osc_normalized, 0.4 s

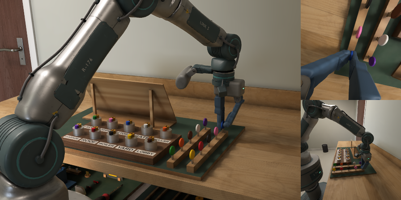R 660 7 51, 0 0 -100, -34 94 0, 4. Camera -228 -723 498, 61 74 -30, 76 -65 -5

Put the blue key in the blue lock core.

[0.005, 0.001, 0.032, -0.005, 0.003, 0.000, 1.00]
